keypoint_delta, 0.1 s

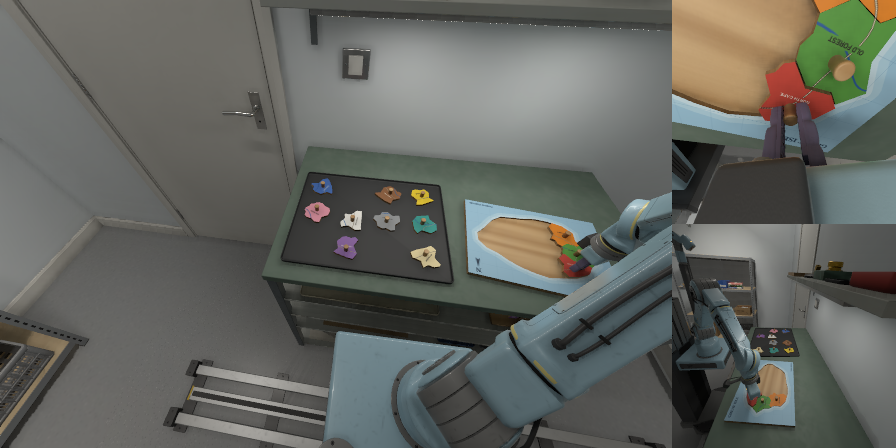R 640 600 318, 0 100 0, 96 0 29, 13. Base. Camera 637, 0 79 61, 100 0 0

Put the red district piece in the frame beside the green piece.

R500505499512500504488500496
